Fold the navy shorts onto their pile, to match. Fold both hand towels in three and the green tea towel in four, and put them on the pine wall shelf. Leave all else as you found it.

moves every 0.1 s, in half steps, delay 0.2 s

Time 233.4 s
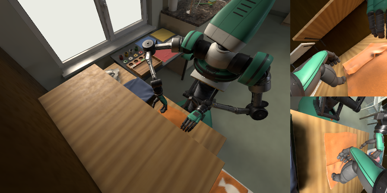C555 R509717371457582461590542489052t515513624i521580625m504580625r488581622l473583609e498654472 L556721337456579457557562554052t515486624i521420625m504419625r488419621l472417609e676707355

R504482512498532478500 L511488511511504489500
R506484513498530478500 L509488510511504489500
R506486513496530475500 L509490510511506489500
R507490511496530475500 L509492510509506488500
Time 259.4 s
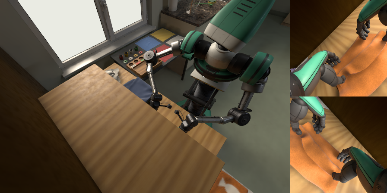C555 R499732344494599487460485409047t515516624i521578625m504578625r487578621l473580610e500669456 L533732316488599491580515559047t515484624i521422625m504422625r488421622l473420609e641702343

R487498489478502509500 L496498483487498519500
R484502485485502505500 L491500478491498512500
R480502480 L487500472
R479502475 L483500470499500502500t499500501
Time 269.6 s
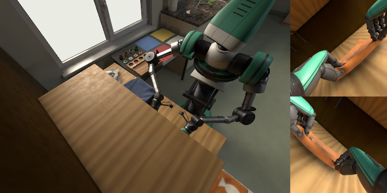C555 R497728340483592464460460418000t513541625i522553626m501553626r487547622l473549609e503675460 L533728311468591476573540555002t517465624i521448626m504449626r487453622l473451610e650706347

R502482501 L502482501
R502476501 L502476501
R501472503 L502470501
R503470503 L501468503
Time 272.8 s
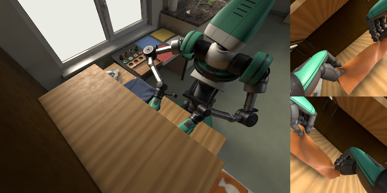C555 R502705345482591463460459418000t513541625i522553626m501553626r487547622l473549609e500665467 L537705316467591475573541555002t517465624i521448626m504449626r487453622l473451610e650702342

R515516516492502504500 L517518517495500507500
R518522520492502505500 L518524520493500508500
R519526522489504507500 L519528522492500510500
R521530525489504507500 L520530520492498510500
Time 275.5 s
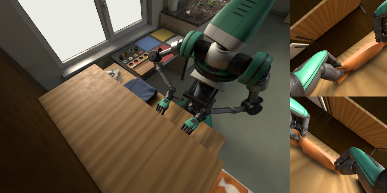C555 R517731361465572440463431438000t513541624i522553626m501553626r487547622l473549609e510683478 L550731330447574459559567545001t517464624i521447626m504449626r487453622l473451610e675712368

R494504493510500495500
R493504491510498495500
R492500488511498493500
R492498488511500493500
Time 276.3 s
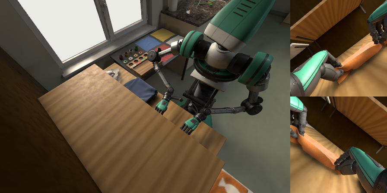C555 R514733358471582451458443429000t513541624i522552626m501553626r487547622l473549609e508681475 L550731330447574459559567545001t517464624i521447626m504449626r487453622l473451610e675712368

R492498486510500495500
R493500489508500495500
R493500491506500496500
R494500493505500498500
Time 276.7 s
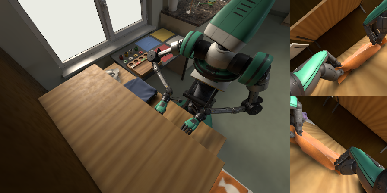C555 R513732355474587457456450425000t513541624i522552626m501553626r487547622l473549609e507680472 L550731330447574459559567545001t517464624i521447626m504449626r487453622l473451610e675712368

hold
hold
hold
R500498500501500498500t508540477i497477488m504490494r500504501l498503501
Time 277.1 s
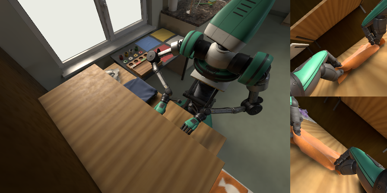C555 R512733354476588460455453424000t513541624i522552626m501553626r487547622l473549609e506680471 L550731330447574459559567545001t517464624i521447626m504449626r487453622l473451610e675712368

R500496500t504513494i499501499m503505499r499516502l496515503
R500492500503498497500t502477501i499524501m500525500r499532502l498531502
R500492500506498496500t502463501i499531500m501526500r500532500l502532500
R500490500508498496500t503459500i499527498m501522500r501520498l504519499
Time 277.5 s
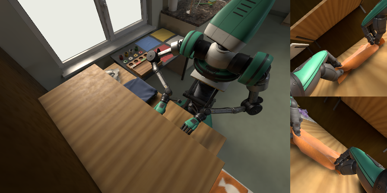C555 R512732354478589461455455423015t514536624i521564627m503567626r486569624l469571612e506679471 L550731330447574459559567545001t517464624i521447626m504449626r487453622l473451610e675712368

R503490499508498496500t501478499i500516498m502514499r501510498l502512497
R503490499508496495500t500495499r501506499
R502490501508498495500i500502500
R500490500508498495500m500501500l500505499
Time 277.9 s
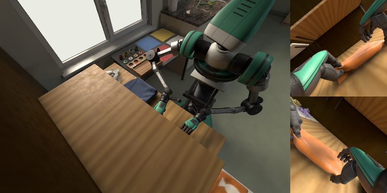C555 R512730354481592465455460420066t516505624i521586625m504586625r487584622l473585610e505677470 L550731330447574459559567545001t517464624i521447626m504449626r487453622l473451610e675712368

R502494501508498495500
R503494499508496495500r500501500
R502496501508496495500l500501500
R502496501510498497500
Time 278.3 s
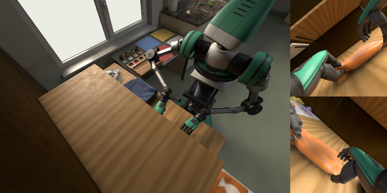C555 R512729354485594470455467417065t515507625i521587625m504587625r488587622l473589609e504675469 L550731330447574459559567545001t517464624i521447626m504449626r487453622l473451610e675712368

R502496501510498497500
R504496500508498495500e493486489
R503496499508498495500
R502496501508498496500
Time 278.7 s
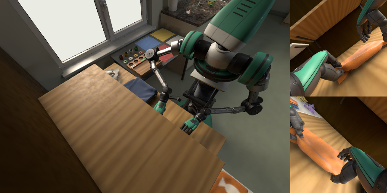C555 R513728354488596476455473415065t515507625i521587625m504587625r488587622l473589609e503673468 L550731330447574459559567545001t517464624i521447626m504449626r487453622l473451610e675712368

R502498501508496496500
R502498501508496495500
R502498501510498495500
R504498501508498496500
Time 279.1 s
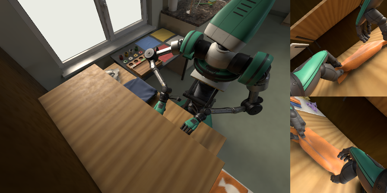C555 R514728355492598482456480412065t515507625i521587625m504587625r488587622l473588609e502671466 L550731330447574459559567545001t517464624i521447626m504449626r487453622l473451610e675712368

R504498501508498496500
hold
hold
R500500500503500499500
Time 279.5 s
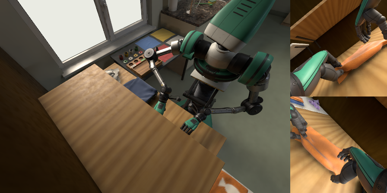C555 R514728355494599486457485411065t515507625i521587625m504587625r488587622l473588609e501670465 L550731330447574459559567545001t517464624i521447626m504449626r487453622l473451610e675712368

hold
hold
hold
R500502500
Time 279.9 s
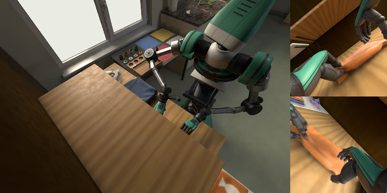C555 R514728355494599488457486411065t515507625i521587625m504587625r488587622l473588609e501670464 L550731330447574459559567545001t517464624i521447626m504449626r487453622l473451610e675712368

R500506500
R502512501
R503516499
R503520499
R500522500
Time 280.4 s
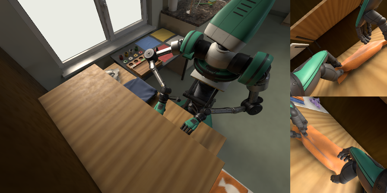C555 R514730355494599488457486411065t515507625i521587625m504587625r488587622l473588609e502671464 L550731330447574459559567545001t517464624i521447626m504449626r487453622l473451610e675712368

R499522502503500499500
R500520500
R500514500
R502510501
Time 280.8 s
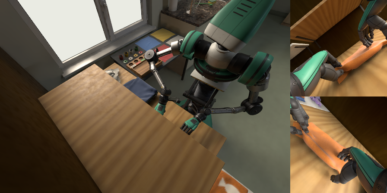C555 R514734355495599489457488411065t515507625i521587625m504587625r488587622l473588609e502673463 L550731330447574459559567545001t517464624i521447626m504449626r487453622l473451610e675712368

hold
hold
hold
R499502497t500504500i500495500m500495500r500495500l499497500
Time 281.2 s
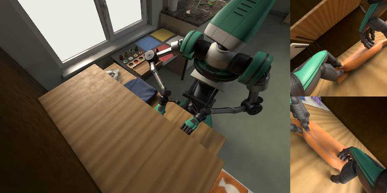C555 R514736355495599489457487411065t515507625i521587625m504587625r488587622l473588609e502673463 L550731330447574459559567545001t517464624i521447626m504449626r487453622l473451610e675712368

R498500495l499497500
R498500495m500495500l500498499
R498500495499500502500t500504500i500495500m500495500r500495500l500502499
R498502495497500501500t500504500i500495500m500495500r500495500l499503498
R498502495497500501500t500504500i500495500m500495500r500495500l499505498
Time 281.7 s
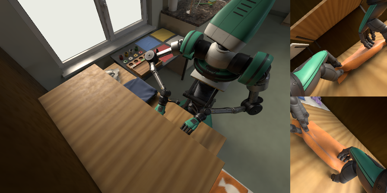C555 R514735354494599488457487411056t515511625i521582625m504582625r488582622l474582611e502674463 L550731330447574459559567545001t517464624i521447626m504449626r487453622l473451610e675712368

R498500495497500501500t500504500i500495500m500495500r500495500l499508498
R498500495496500500500t500504500i500495500m500495500r500495500
R498502495495500502500t500504500i500495500m500495500r500495500
R498502495495500502500t500504500i500494500m500495500r500494500
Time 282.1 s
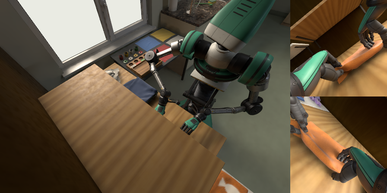C555 R513735353493599486457484411046t515516625i521576626m504576625r488576622l473588610e503674462 L550731330447574459559567545001t517464624i521447626m504449626r487453622l473451610e675712368

R498502495495500502500t500505500i500495500m500495500r500494500
R496502494492500504500i500494500m500495500r500494500
R498504495492500504500t500505500i500494500m500495500r500494500
R498504495492500504500t500505500i500494500m500495500r500494500
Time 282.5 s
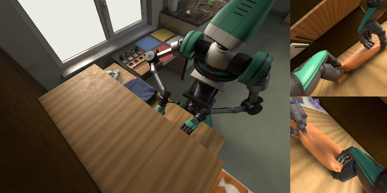C555 R513735351491598482458480412036t515520625i521570626m504570625r488569622l473590609e503675463 L550731330447574459559567545001t517464624i521447626m504449626r487453622l473451610e675712368

R496504494492500505500i500494500m500495500r500494500
R496502494490500505500t500506500i500493500m500495500r500494499
R497502497490500505500t499505500i500493500m500495500r500494499
R495502496489500507500t499505499i500493499m500495500r500494500
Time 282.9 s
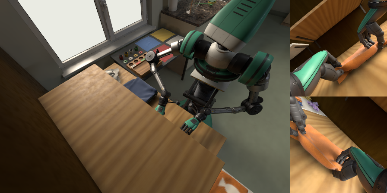C555 R512735350488596475458473413025t516524625i521563626m504564625r488562622l473590609e504676464 L550731330447574459559567545001t517464624i521447626m504449626r487453622l473451610e675712368

R495502496487500506500t499506499i500492499m500495500
R495504496487502506500t500506499i500492499m500495500r500495500
R497502497490502505500m500495500r500494500
Rt500501500i500492499m500494500r500494500
